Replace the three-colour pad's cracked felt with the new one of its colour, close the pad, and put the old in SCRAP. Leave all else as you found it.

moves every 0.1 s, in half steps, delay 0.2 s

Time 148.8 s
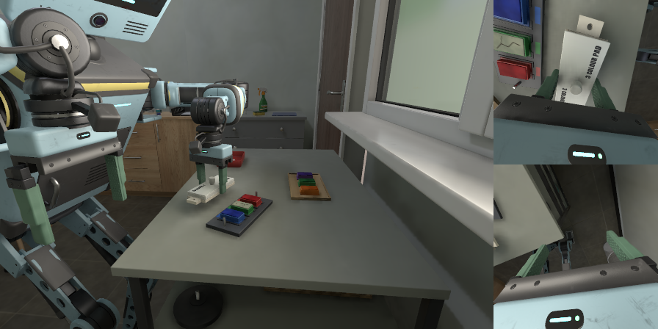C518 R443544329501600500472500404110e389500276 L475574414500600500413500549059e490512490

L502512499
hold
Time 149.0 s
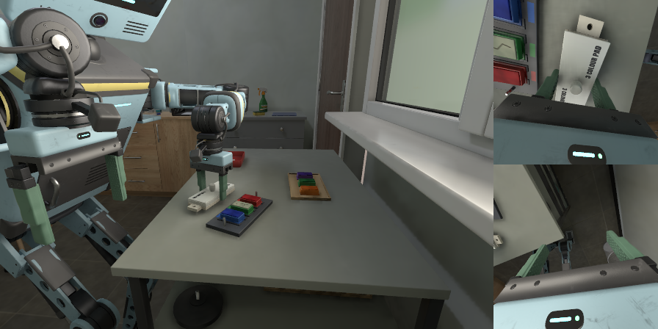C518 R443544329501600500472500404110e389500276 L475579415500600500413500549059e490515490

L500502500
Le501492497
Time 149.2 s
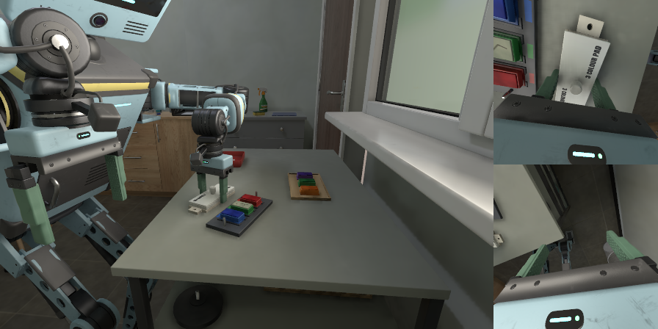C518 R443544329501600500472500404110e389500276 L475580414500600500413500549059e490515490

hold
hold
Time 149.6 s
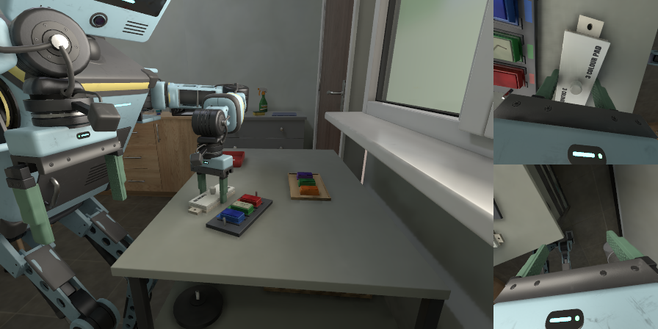C518 R443544329501600500472500404110e389500276 L476580414500600500413500549059e490514489

hold
hold
L500500500500500500514
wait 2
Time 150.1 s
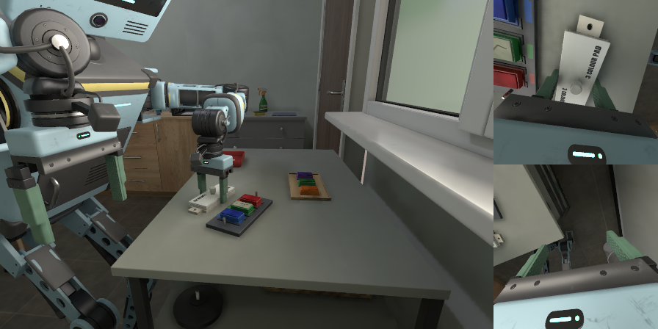C518 R443544329501600500472500404110e389500276 L475580414500600500413500549059e490514489

hold
R500500500500500500460
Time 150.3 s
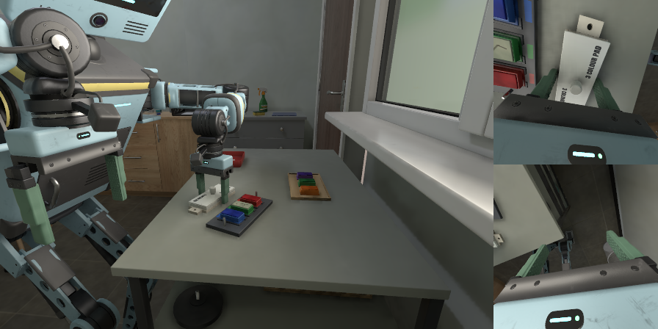C518 R443544329501600500472500404110e389500276 L475580414500600500413500549073e490514489

R506504508500496500460 L500492500
R515508519500488500460 L500480500
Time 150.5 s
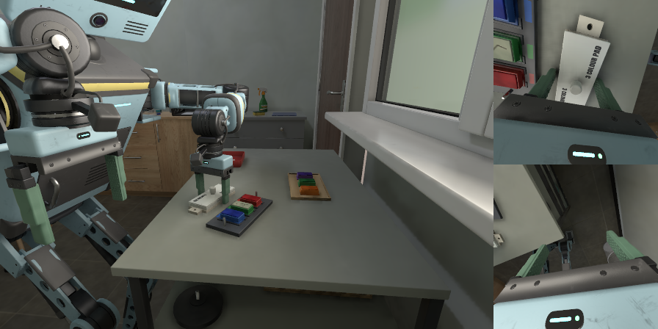C518 R443544329501600500472500404110e389500276 L475580414500600500413500549073e490514489

R532514541500476500471 L503456501
R550522560500464500500 L508436504500500500493
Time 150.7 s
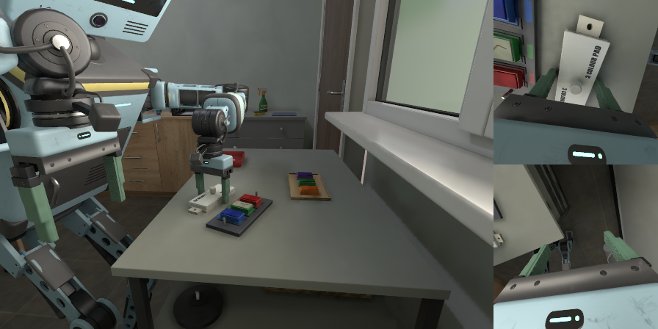C518 R443544330501600500473500404095e390500276 L475579414500600500413500549073e490514489

R562528577500456500500 L526436509500496500500
R566530583500452500500e603502549 L546448515500490500500
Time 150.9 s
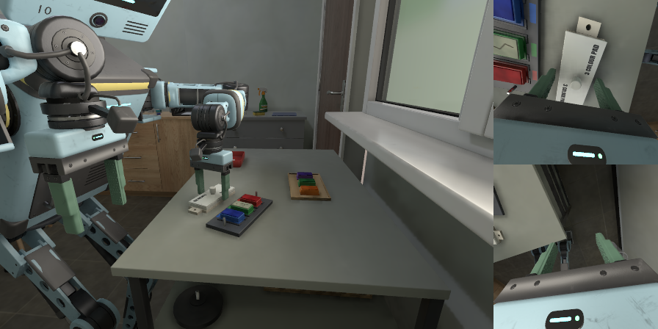C518 R446545333501600500481500402066e395500278 L476575414500600500413500549073e490512490

R568530587502450499500e599504556 L569468521500486500500
R568530587502450499500e593508563 L590486526500484500500
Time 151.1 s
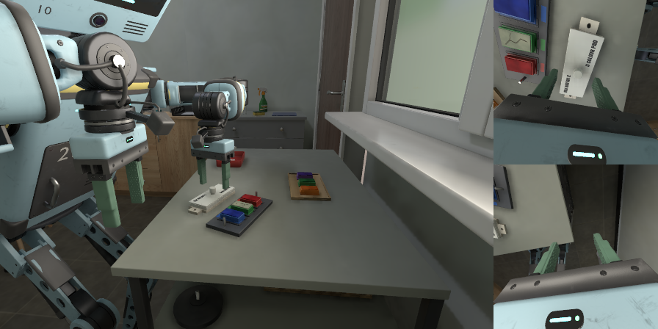C518 R455549343500600499502499400066e412501285 L479567416500600500412500547066e490507493

R568532587502450499500 L600498529500484500500
R570532585502450499500 L601500531500482500500
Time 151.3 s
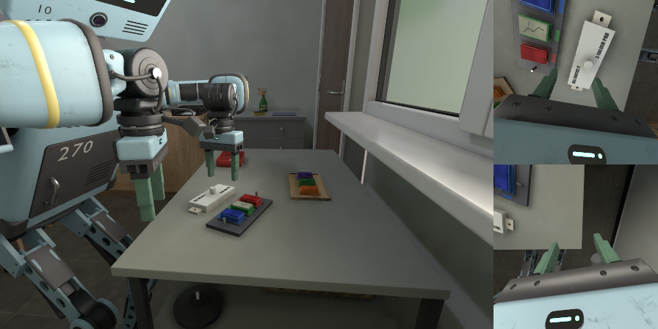C518 R462552353500600500521500402066e422502291 L488564418500600500409500542066e489506496

R567532585500452500500 L601502531500482500500
R566530583500452500500 L601500531502482499500e499496503
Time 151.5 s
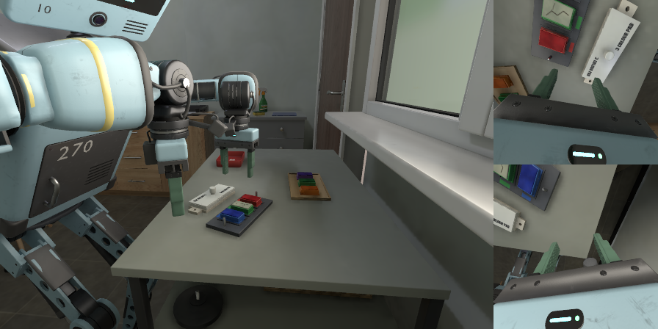C518 R470556362500600500539500408066e431504299 L499564421500600500407500536066e488506498

R566532583502450499500 L600500529501482497500e501492497
R566530583502450499500 L600500529499482498500
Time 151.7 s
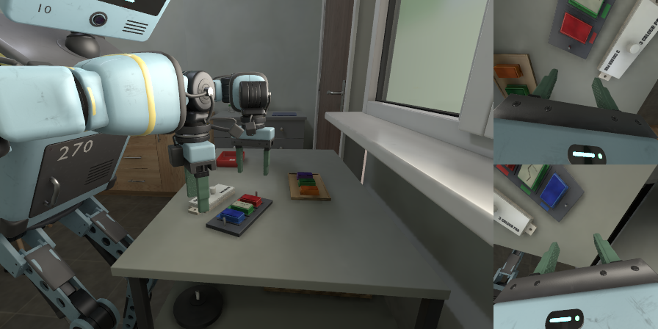C518 R477559371500600500555500416066e439506309 L510564425499600500404499529066e488506498

R563528578502454499500 L600500529499482498500
R556526568502460499500e537510583 L600504529500482500500
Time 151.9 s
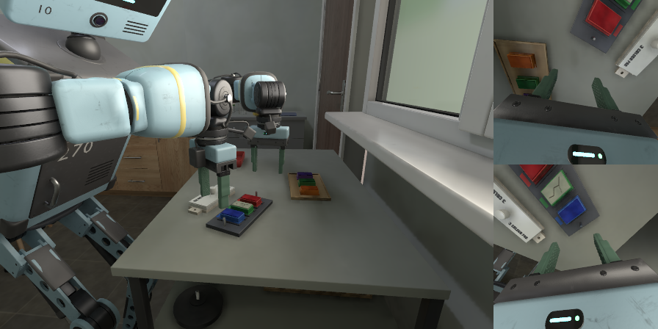C518 R483562378500600500566500425066e442507313 L518564427500600500403500524066e488506498

R541518550502470499500 L590506526500488500500
R525510529501482497500 L577510521501494497500
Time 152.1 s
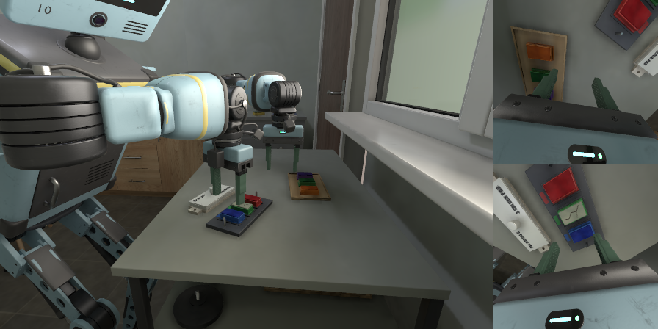C518 R492565388499600500581501441066e449510327 L531564431500600500401500516066e489507495

R512506511499492498500 L553510515501496497500
L533506509
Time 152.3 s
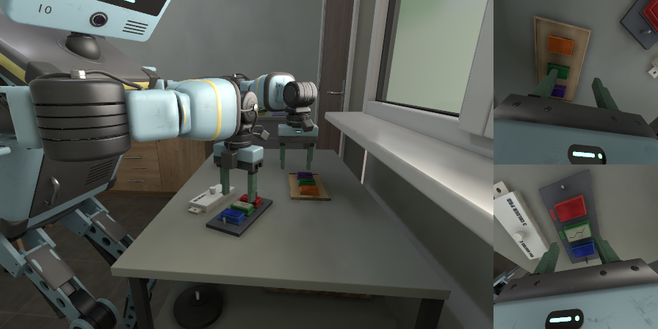C518 R495567393499600500586501449066e451510332 L541565434499600500401499512066e490508491

R500500500 L517504503
L506502501
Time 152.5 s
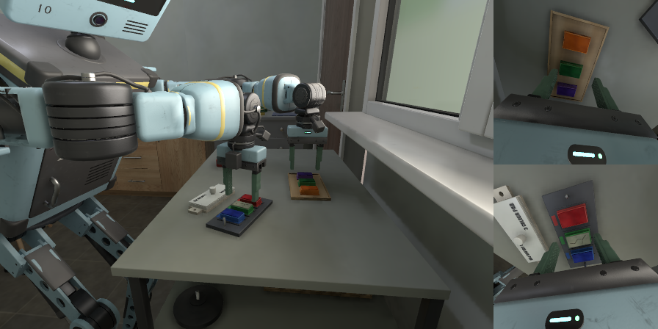C518 R497568394500600500587500451066e451510333 L546565436500600500401500511066e490508488

hold
hold
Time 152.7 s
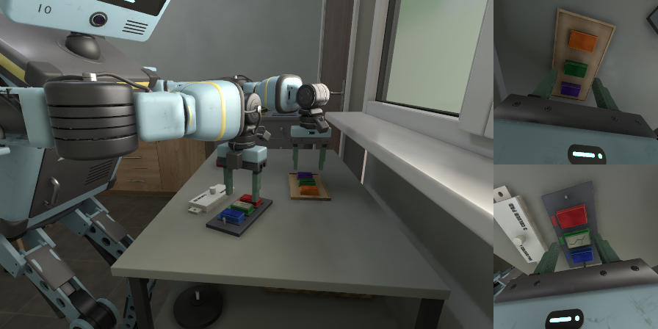C518 R496568394500600500587500451066e451510333 L547566436500600500401500511066e490508488

L500508500
L501518502
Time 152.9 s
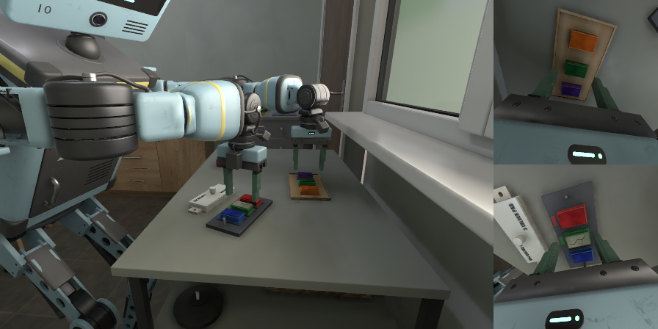C518 R496568394500600500587500451066e451510333 L547566436500600500401500511066e490508488

R500506493500498500500 L499534503
R499514488501496502500 L498542504
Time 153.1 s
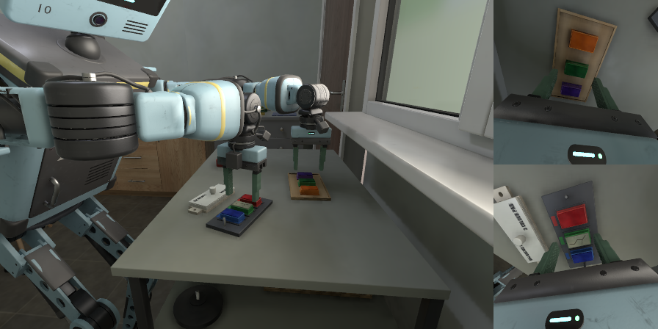C518 R496567394500600500587500451066e451510333 L547566436500600500401500511066e490509488

R499526488 L498540504
R500530493 L500532500
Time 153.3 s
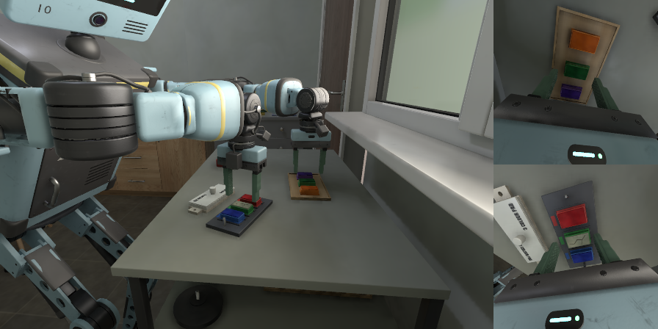C518 R496568393500600500588500452066e451511332 L547571437500600500401500511066e490512488

R501526497 L500522500e502504496
R500516500 L500514500
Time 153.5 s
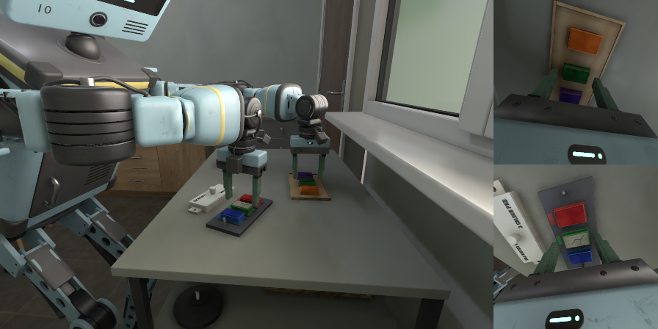C518 R496571392499600500588501453066e451513331 L547575437500600500401500511066e490513488

hold
hold
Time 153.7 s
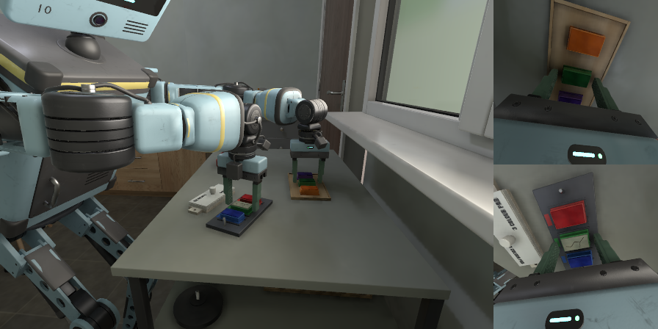C518 R496574392499600500588501453066e451514331 L547577437500600500401500511066e490513488

R500500500500500500479 L500500500500500500478
hold
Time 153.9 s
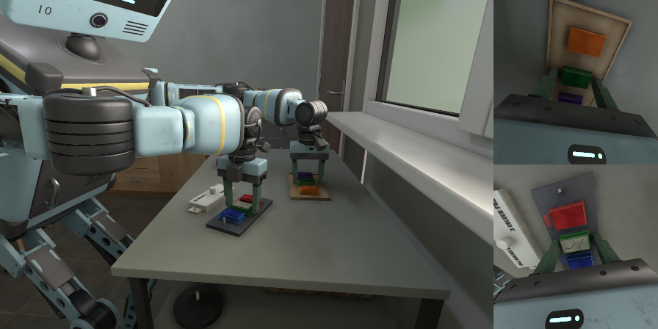C518 R496574392499600500588501453066e451514331 L547578437500600500401500511066e490513488

hold
hold
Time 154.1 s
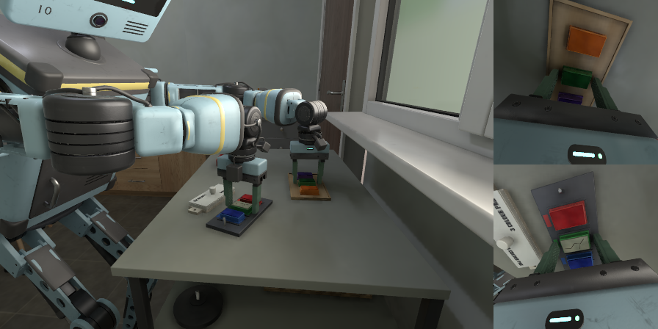C518 R496574392499600500588501453052e451514331 L547578437500600500401500511050e490513488

R500498500 L500498500
R500490500500500500495 L500488500
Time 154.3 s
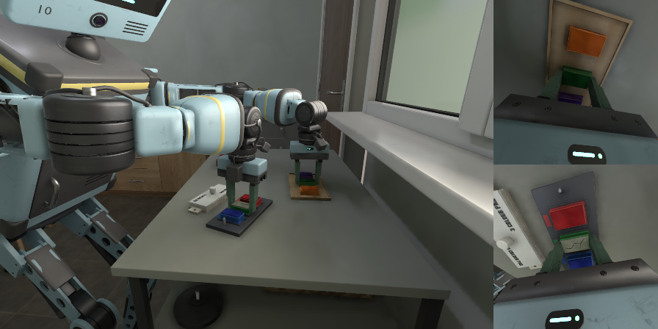C518 R496574392499600500588501453049e451514331 L547578437500600500401500511049e490514488

R500474500 L499474498
R497454499 L494454494
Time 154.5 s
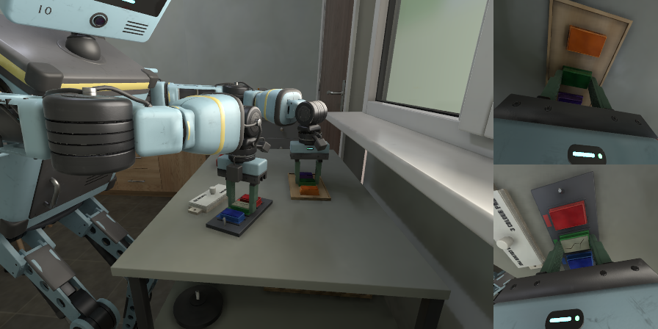C518 R496574392499600500588501453049e451514331 L547577437500600500401500511049e490513488

R489440498e497462488 L488444489500502500500
R471444496 L469452475499508503500
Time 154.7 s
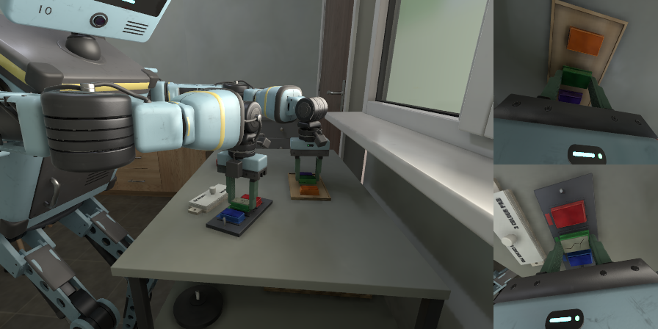C518 R496570392499600500588501453049e451513331 L547574437500600500401500511049e490512489

R449460493 L450470459496514505500
R426480487500500500500 L435486443496518505500e501490497
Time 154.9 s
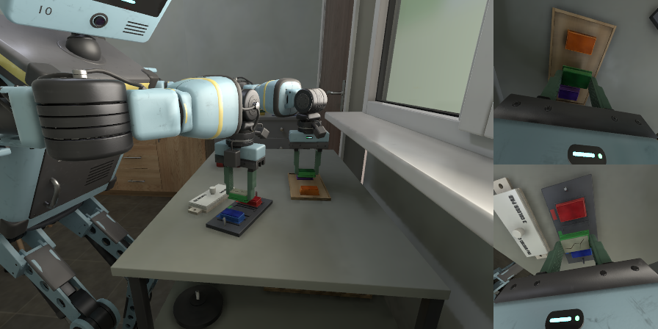C518 R493563391500600500588500453049e450507329 L544567434500600500401500514049e490509489

R409492484 L424496433496520505500e502494489
R399498484500500500500 L418500430496520508500e502500484
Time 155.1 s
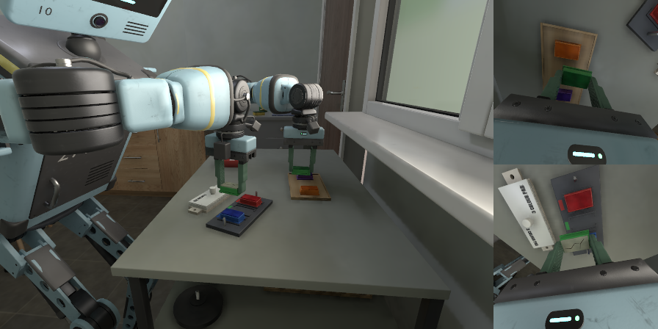C518 R488560391500600500588500452049e449507327 L539565430498600499402499518049e490508490

R398500485 L417502431496520508500e503504479
R398500485 L417502431494520506500e504504473
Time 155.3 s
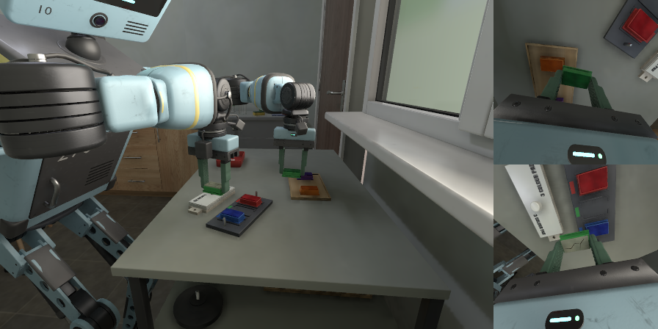C518 R477560389500600500588500453049e446506321 L530565422496600498403497526049e490507489

R401498485 L418500430494522506500
R411500486 L418502430496522508500
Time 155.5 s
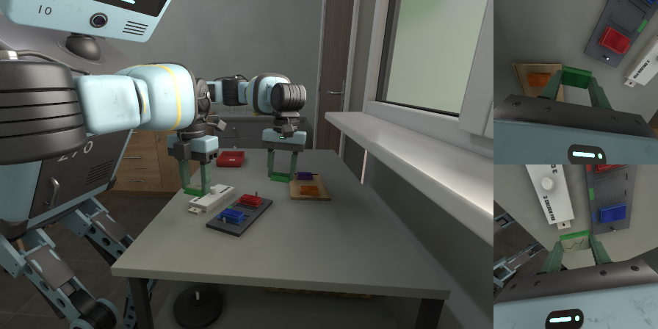C518 R466560387500600500588500453049e444506316 L521565415494600497406495533049e491508487

R424500488 L421504433497520507500
R448500492 L431512441498514504500
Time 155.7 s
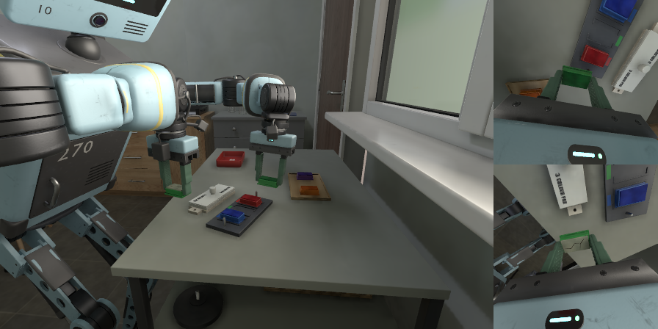C518 R455560386500600500588500453049e441505311 L512565407491599495409494541049e491508483

R469500497500500500500 L443520452
R487500499 L461518468498502501500e499506474
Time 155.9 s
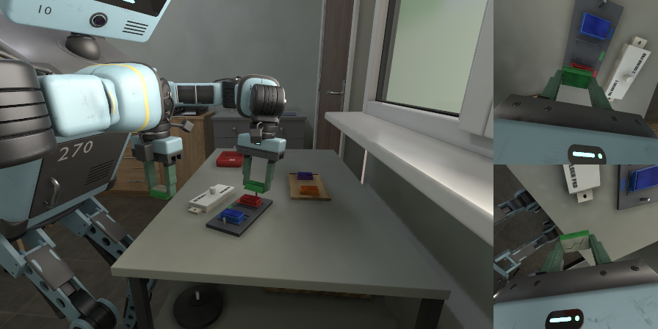C518 R448560384500600500588500453049e439506309 L504566400488599495412492547049e491510479

L478512481e499500488
L492506491
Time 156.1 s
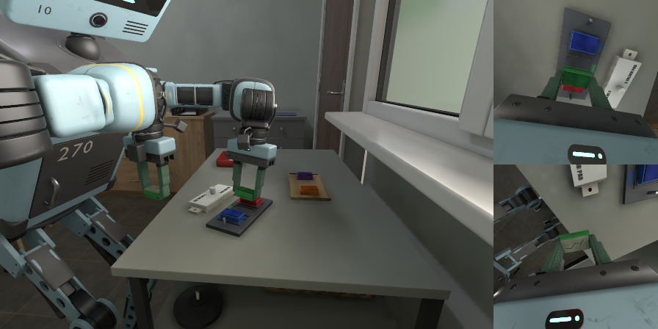C518 R445560384500600500588500452049e439506308 L497569395488599495413492549049e491511473

hold
hold
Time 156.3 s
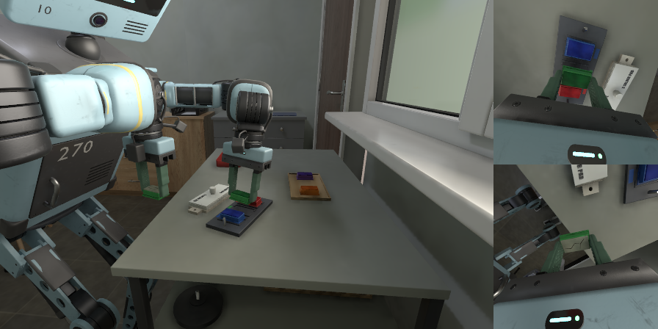C518 R445560384500600500588500452049e439506308 L496569394488599495413492549049e491511473

hold
L501512502
L501522502
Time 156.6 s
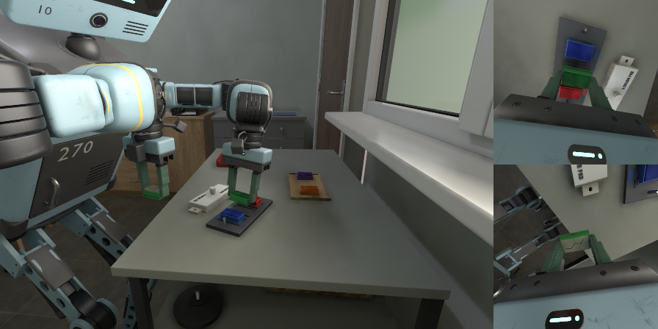C518 R445560384500600500588500452049e439506308 L496569394488599494413492549049e491511473

L499524503
L501520502
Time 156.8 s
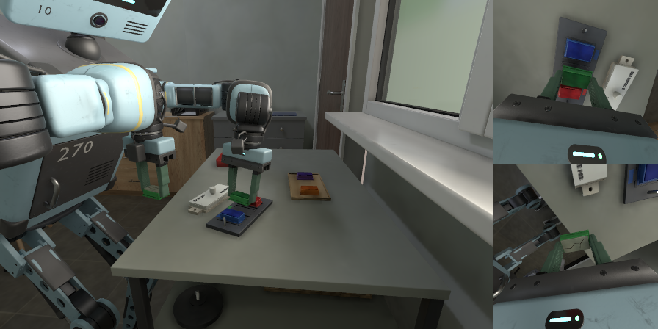C518 R445560384500600500588500452049e439506308 L496571394488599495413492549049e491513473

L501516502
L500510500502500499500
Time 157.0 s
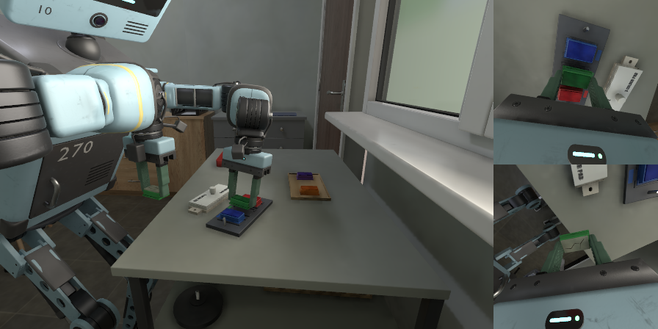C518 R445560384500600500588500452049e439506308 L496573394488599494413492549049e491513473

L501506502
L503502505503500498500
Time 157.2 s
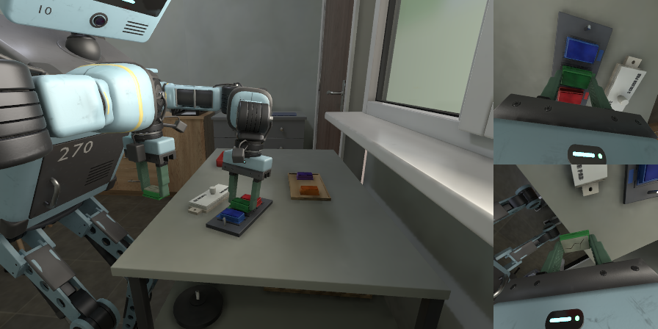C518 R445560384500600500588500452049e439506308 L497575394488599495413492549049e491515473

L502502503511500495500
L501502502518500490500
